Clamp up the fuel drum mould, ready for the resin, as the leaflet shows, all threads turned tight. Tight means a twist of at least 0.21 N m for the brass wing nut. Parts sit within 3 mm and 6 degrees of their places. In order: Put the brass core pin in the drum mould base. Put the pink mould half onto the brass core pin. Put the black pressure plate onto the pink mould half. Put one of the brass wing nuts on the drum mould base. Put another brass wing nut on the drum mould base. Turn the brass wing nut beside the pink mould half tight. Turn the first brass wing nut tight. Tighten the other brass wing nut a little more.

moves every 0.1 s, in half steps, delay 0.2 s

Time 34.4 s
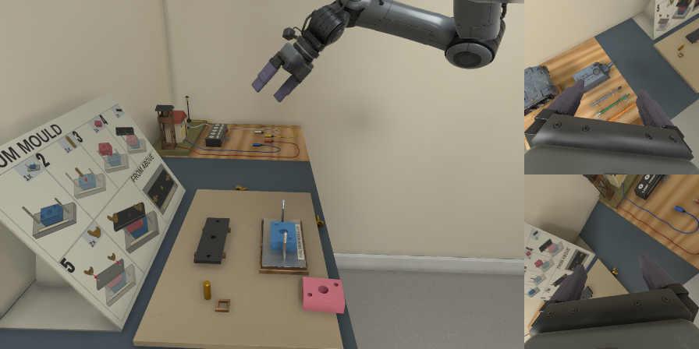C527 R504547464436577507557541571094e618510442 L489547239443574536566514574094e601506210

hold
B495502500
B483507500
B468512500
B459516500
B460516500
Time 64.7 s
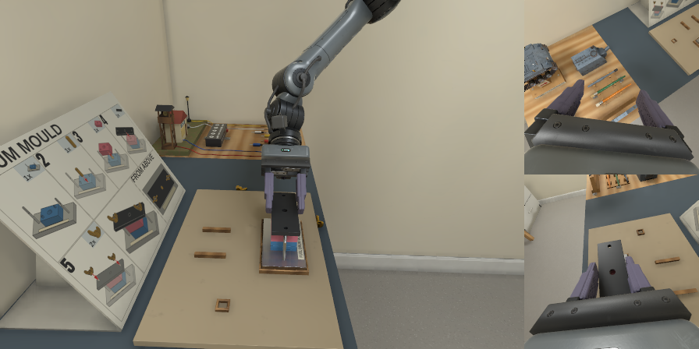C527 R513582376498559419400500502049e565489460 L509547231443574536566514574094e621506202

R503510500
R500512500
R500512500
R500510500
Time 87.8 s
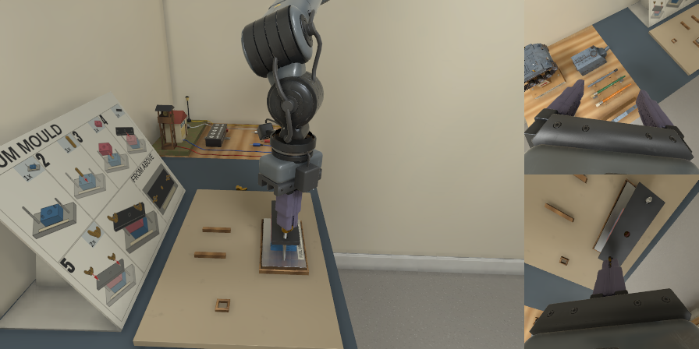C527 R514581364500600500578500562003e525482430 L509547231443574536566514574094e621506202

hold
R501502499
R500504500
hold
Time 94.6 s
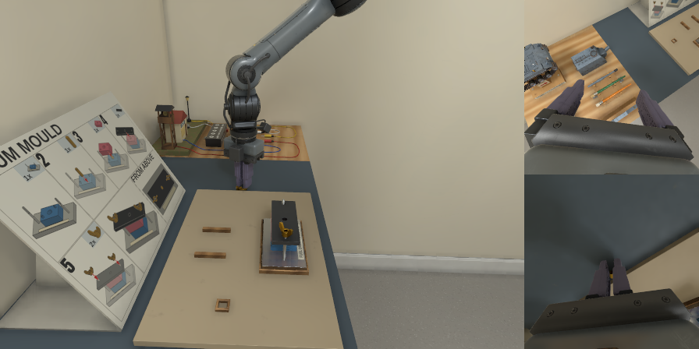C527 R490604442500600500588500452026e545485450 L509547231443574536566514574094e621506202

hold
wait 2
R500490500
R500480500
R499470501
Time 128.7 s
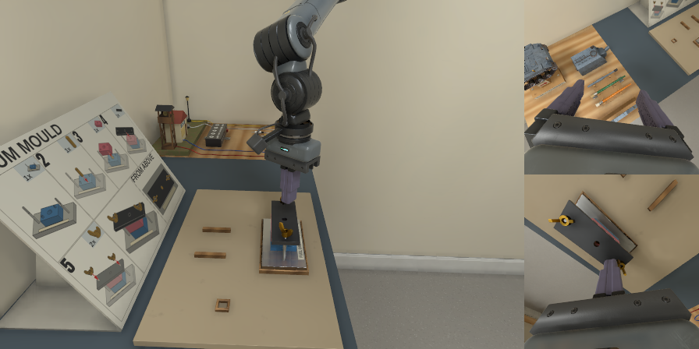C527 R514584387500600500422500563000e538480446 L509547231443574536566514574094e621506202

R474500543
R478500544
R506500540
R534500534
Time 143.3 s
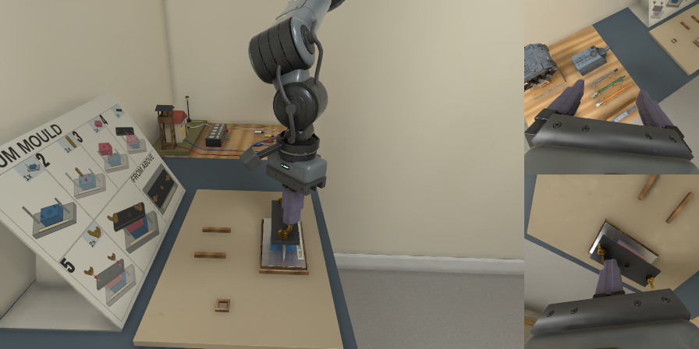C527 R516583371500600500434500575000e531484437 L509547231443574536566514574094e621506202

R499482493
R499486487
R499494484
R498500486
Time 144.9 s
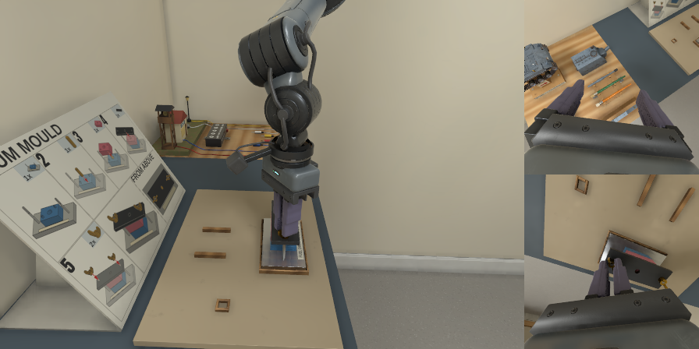C527 R513584364501600500465500594013e528488431 L509547231443574536566514574094e621506202

R501500499500616500497e499496501
R501500499500616500496
R500500500500616500509e500500500
R500500500500616500500e497496500
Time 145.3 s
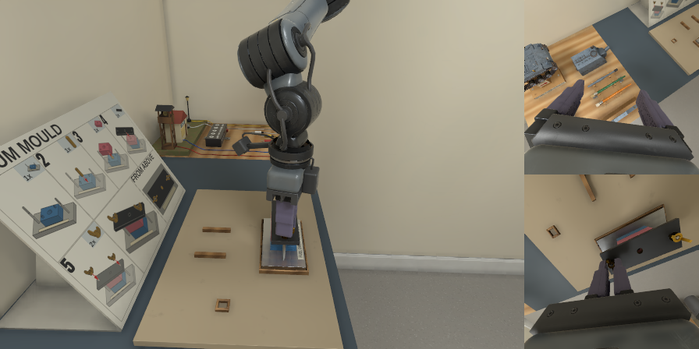C527 R513584365500600500549500587008e530490431 L509547231443574537566514574094e621506202

R500500500500616500500
R500500500500616500500e500500500
R500500500500616500500e497496500
R501500501500616500500e496494498
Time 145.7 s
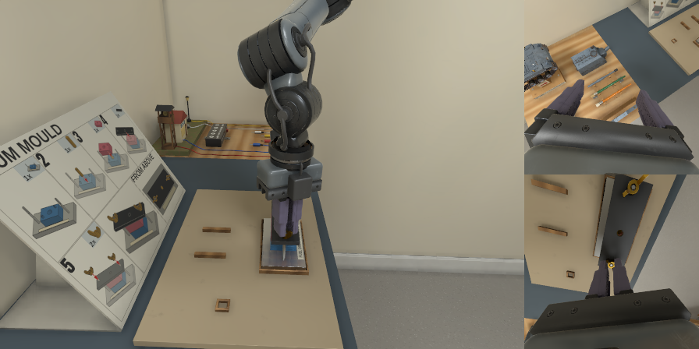C527 R513584364500600500599500517013e530490431 L509547231443574537566514574094e621506202

R501500501500612500500e499498499
R501500501500586500500
R501500501500556500500
R503500503501528499500
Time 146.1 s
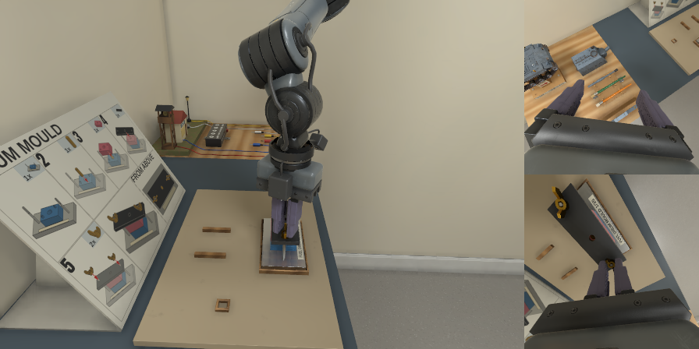C527 R513584364499600500582500443015e530490431 L509547231443574536566514574094e621506202

R503500503501510499500
hold
hold
R504498502501468499510
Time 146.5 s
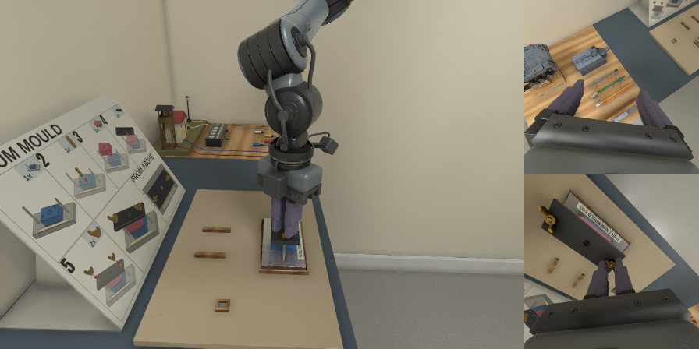C527 R513584364499600500575500434016e530490431 L509547231443574536566514574094e621506202

R505492503500438497503e490480501
R505482503500454497500e489474502
R503476503e489474502
R500478500500498500500e489476499
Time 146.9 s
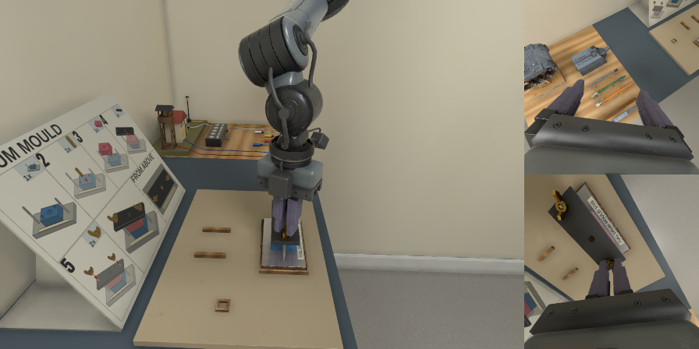C527 R514583365500600500591500458012e528487431 L509547231443574537566514574094e621506202

R500482500e492480500
R500490500e494488500
hold
hold
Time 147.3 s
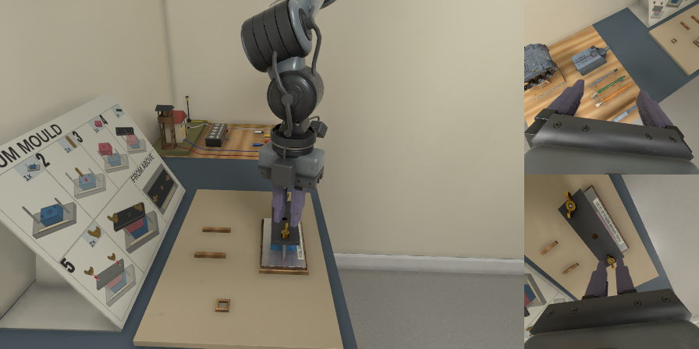C527 R514579365500600500591500459019e527483431 L509547231443574536566514574094e621506202

hold
R501500504500488500500
R501500510500472500497
R500500518500454500500
R500500524500436500500
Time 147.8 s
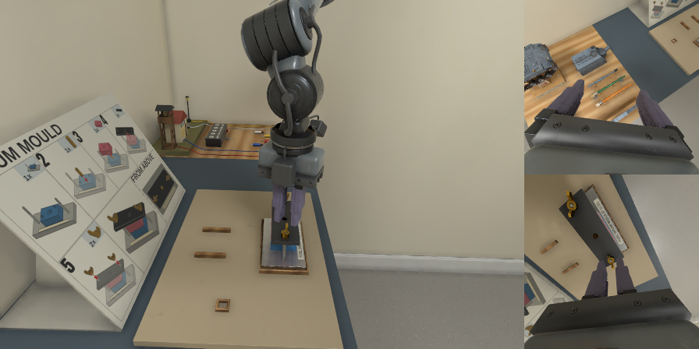C527 R514579365500600500594500465019e527482432 L509547231443574536566514574094e621506202

R503502530500420500500
R504502534500408500500e509476522
R504500537500404500500e510474523
R502500536500404500500e511476525
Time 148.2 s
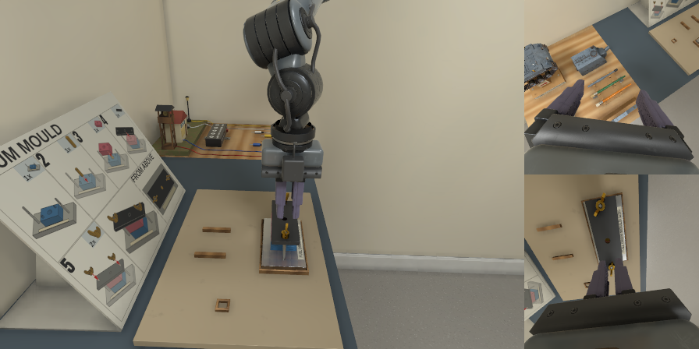C527 R514579371500600500599500517016e529479437 L509547231443574537566514574094e621506202

R502502536500402500500e513480523
R502500536500402500497e512476522
R502500536500402500500
R502500536500402500500
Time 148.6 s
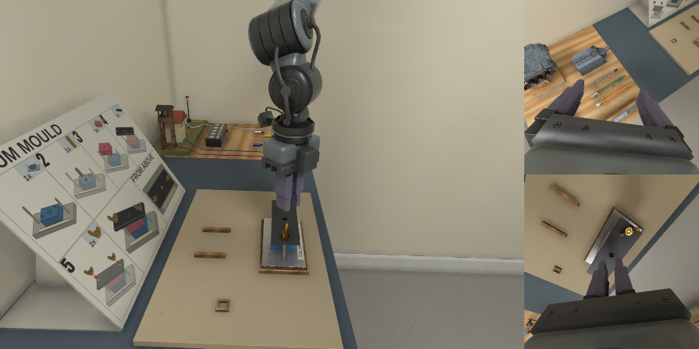C527 R515579379500600500561500579016e531473442 L509547231443574537566514574094e621506202

R504500534500402500500
R502500536500402500500
R503502533500404500500e511478515
R503502533500408500500
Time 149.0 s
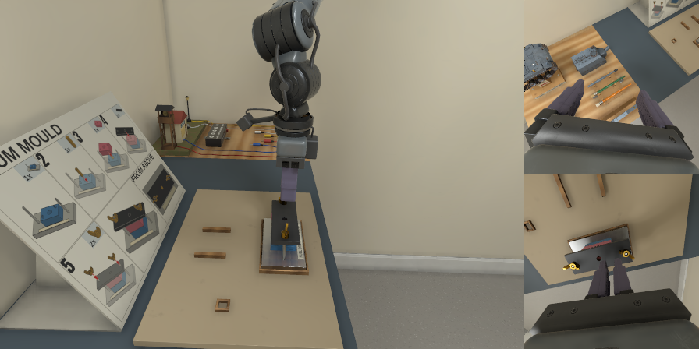C527 R515579387500600500491500600013e535470447 L509547231443574537566514574094e621506202

R501502528500422500500
R503504524500438500500
R501504516500458500500
R500502508500476500500
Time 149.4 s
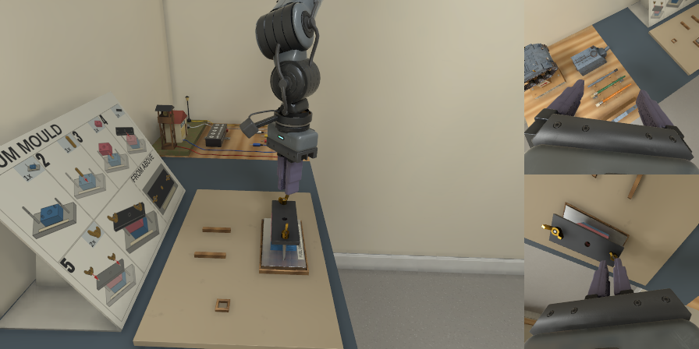C527 R516580393500600500434500575013e537466450 L509547231443574537566514574094e621506202

hold
R501500501500498500500
hold
hold
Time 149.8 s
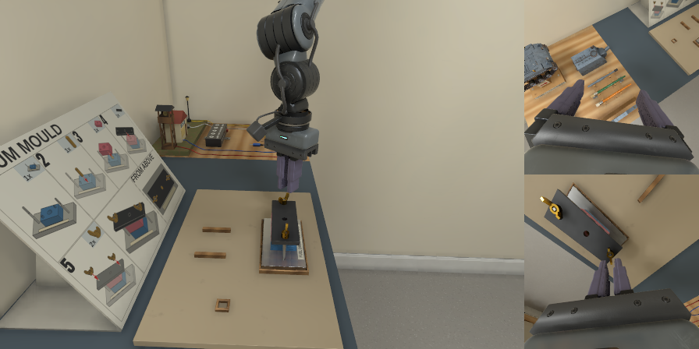C527 R516580395500600500423500563013e538466450 L509547231443574536566514574094e621506202

hold
R492508488500504500500
R485516481500512500500
R489520485500528500500
R497518497500546500500
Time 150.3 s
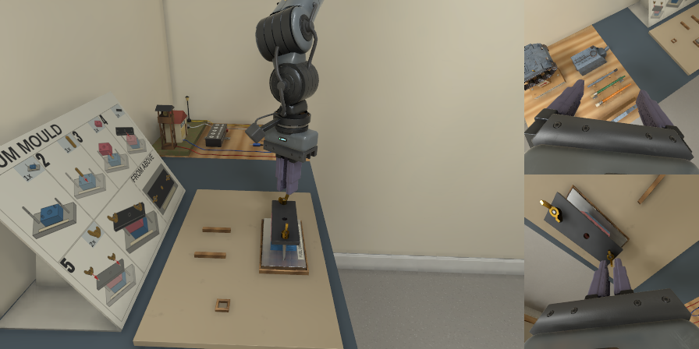C527 R515582393500600500425500566013e536467448 L509547231443574536566514574094e621506202

R500512500500574500500e503514500
R500504500500600500500e505510503
R500500497500612500500
R500500500500614500497
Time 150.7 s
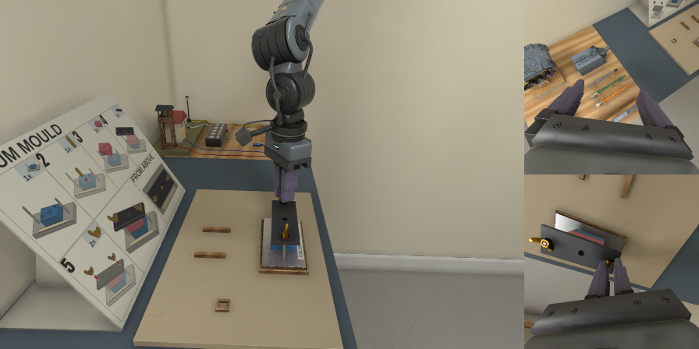C527 R514584393500600500470500595014e536470448 L509547231443574537566514574094e621506202

R500500500499614501508
R500500500500614500500
R500500500500614500500e507512502
R499502501500614500490
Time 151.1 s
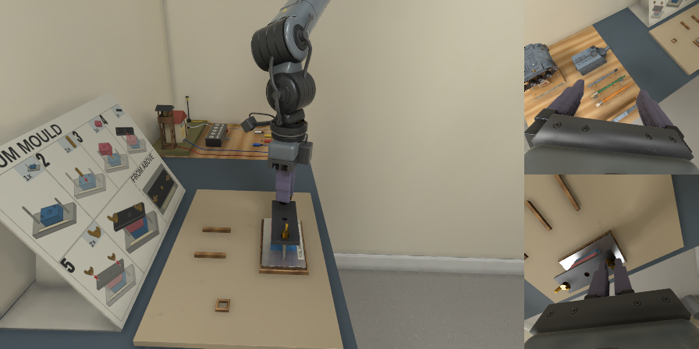C527 R514584392500600500553500585013e539475449 L509547231443574536566514574094e621506202

R499502501500614500500
R499500501500608500494
R500500503500572500497
R500500503500536500500
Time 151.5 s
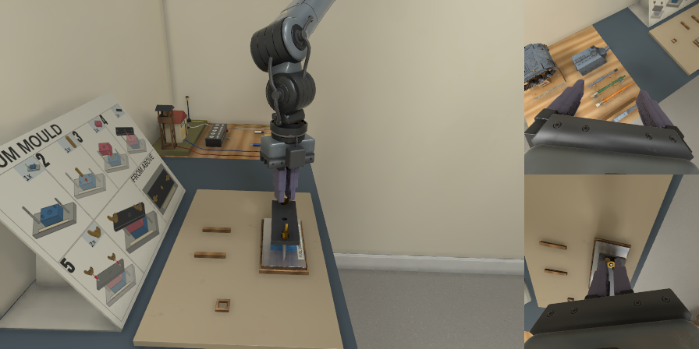C527 R514584392500600499598500517015e542478450 L509547231443574536566514574094e621506202

R500502506503520500508
R500500503500492500500
R500498497
hold
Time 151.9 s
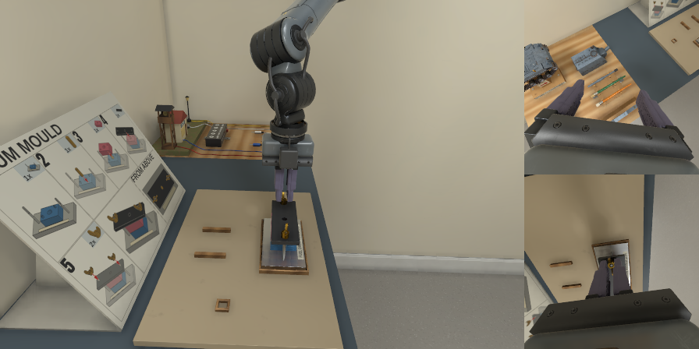C527 R514585392500600499600500505012e542479451 L509547231443574537566514574094e621506202

hold
hold
R501500501501536499500
R501502501503570500500
R501502501501566501500
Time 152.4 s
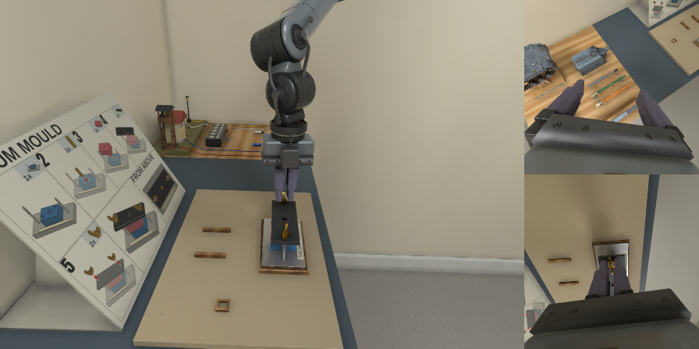C527 R514584392500600499600500504012e542479451 L509547231443574537566514574094e621506202

R501500501500546500500
R501500501501524499500
hold
R503500503500502500500
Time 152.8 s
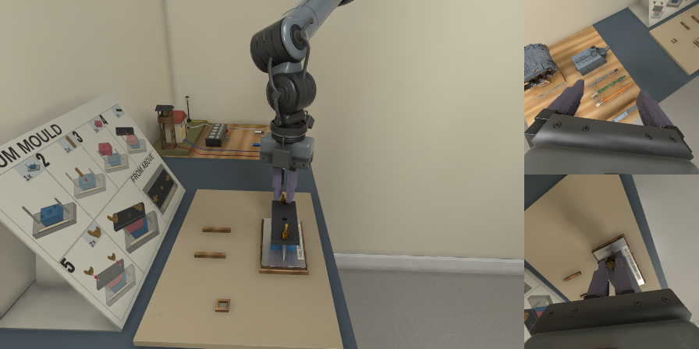C527 R514585392500600500593500462016e543481450 L509547231443574536566514574094e621506202

hold
hold
R504500504500520497500
R504500507500536497500e500494503
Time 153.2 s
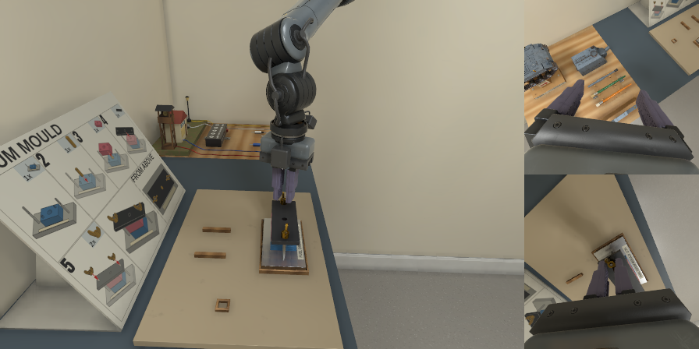C527 R514585392499600500592501461016e543481451 L509547231443574536566514574094e621506202

R505500509500540497500e503498503
R505500509501538499500e505502503
R505500509501528499500
R508500509501514499492
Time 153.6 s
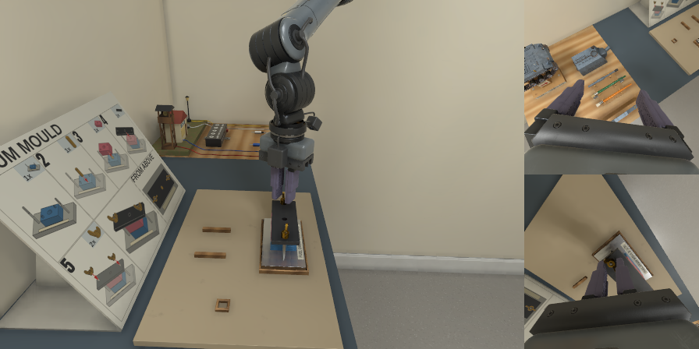C527 R514584392500600499582499442019e544481451 L509547230443574536566514574094e621506202

hold
hold
hold
hold
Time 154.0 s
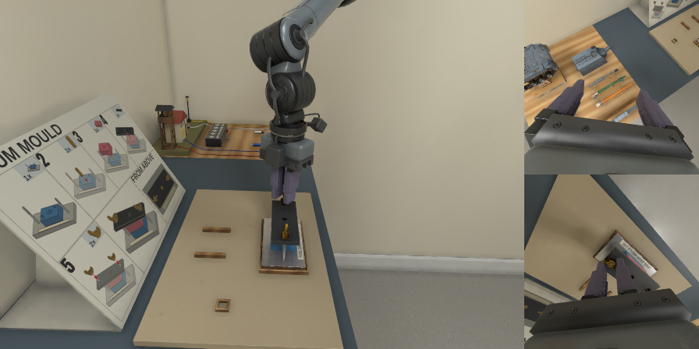C527 R514584392499600499577500437020e544481451 L509547231443574536566514574094e621506202

hold
R509496513504470496509
R512490516504442496510
R512476516504468499506
R505462506500500503507
R503462497500484508500
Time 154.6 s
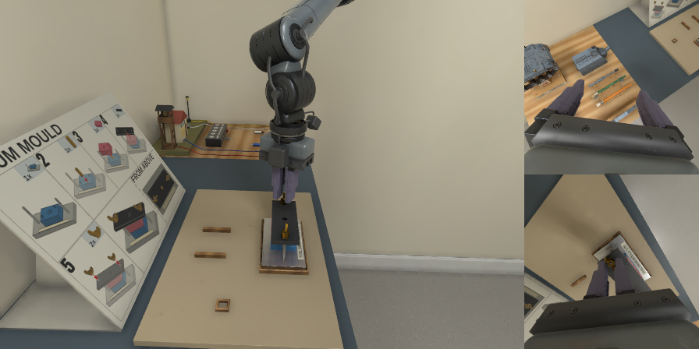C527 R515583394501600501591500458029e545479452 L509547231443574537566514574094e621506202

R510466499499450514507
R517476501500430521500
R518484500500424527506e553480538
R520488498503424530500e563484537
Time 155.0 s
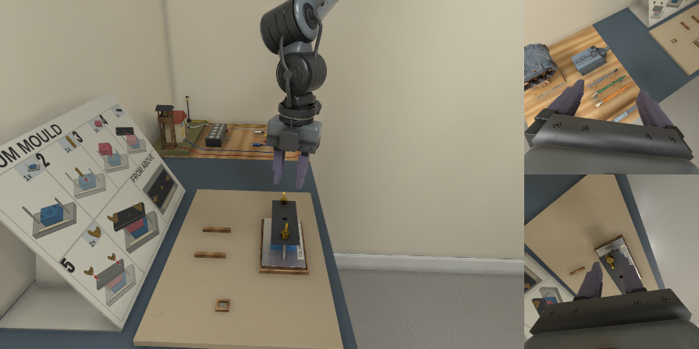C527 R517575394492600499598508480037e551475457 L509547231443574537566514574094e621506202

R519490497505428533507e573488539
R521494497505434533500e580486535
R519492497508440533500
R517492498511442533507
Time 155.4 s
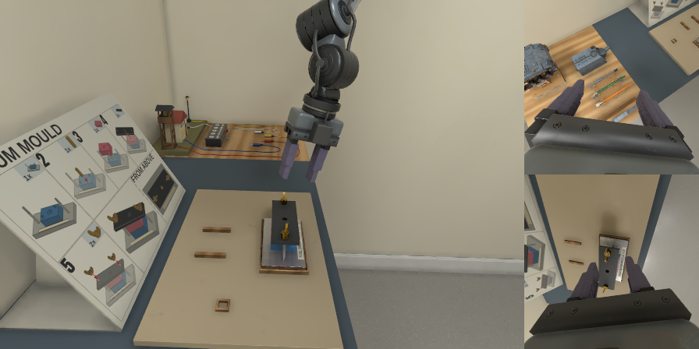C527 R521573393472595491589530535050e566472465 L509547231443574537566514574094e621506202

R516492497514444533500
R517492498517446533500
R517492498518446535507
R517492498521446538500
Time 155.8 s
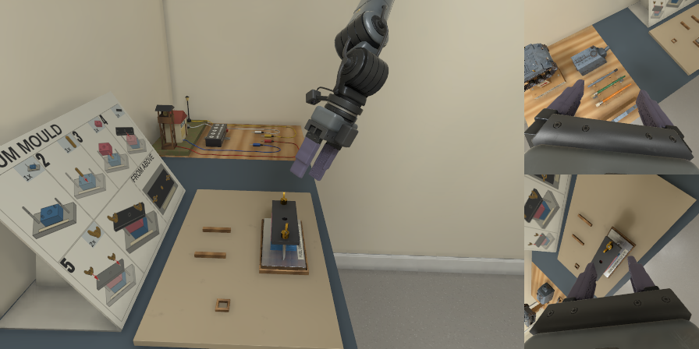C527 R525571392454587484557543570057e580470469 L509547231443574537566514574094e621506202

R516490499525448540506
R517490498529446544500
R520488498533444548500
R520488498534450547500
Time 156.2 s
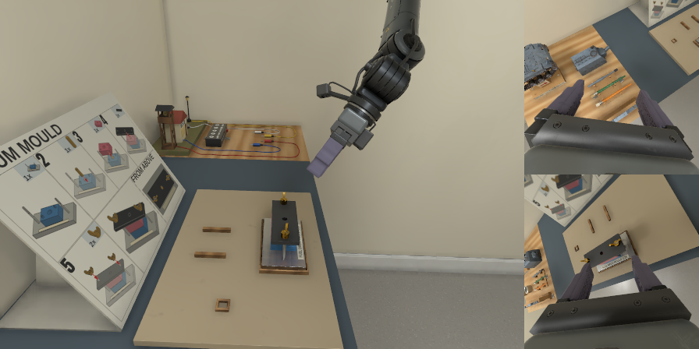C527 R529569392440576476511538592070e585471470 L509547231443574537566514574094e621506202

R518488500533458543500
R514492498526468535500e509520498
R509494498519478524500
R504498499512488513500
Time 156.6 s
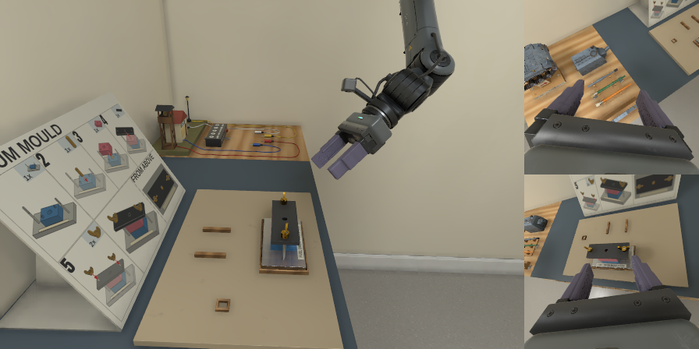C527 R533566392427560469469511594070e587475469 L509547231443574536566514574094e621506202

R500498500
hold
hold
hold
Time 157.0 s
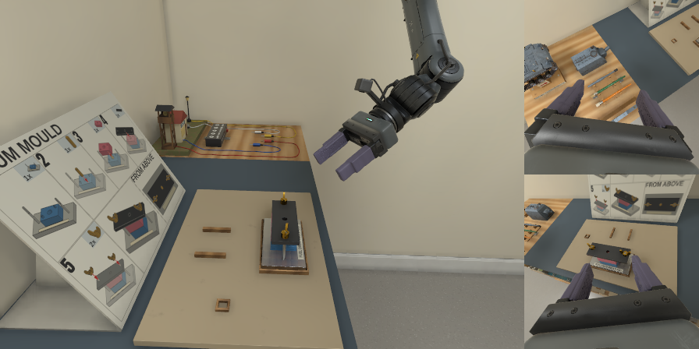C527 R534566392424556467461501592070e587477469 L509547231443574536566514574094e621506202

hold
hold
hold
hold
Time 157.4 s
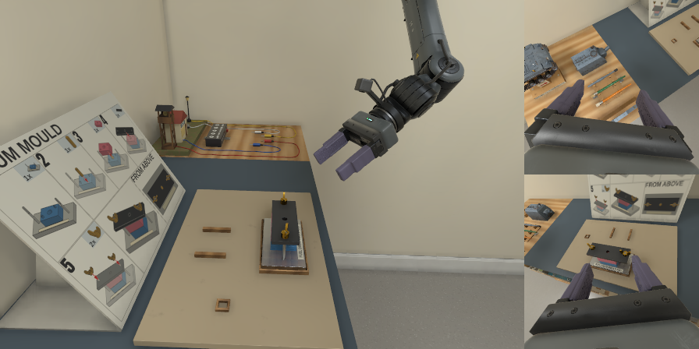C527 R534566392424556467461501592070e587477469 L509547231443574536566514574094e621506202

hold
hold
hold
hold
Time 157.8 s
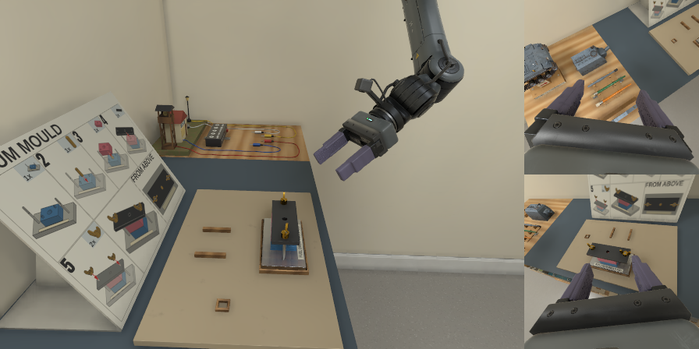C527 R534566392424556467461501592070e587477469 L509547231443574536566514574094e621506202

done
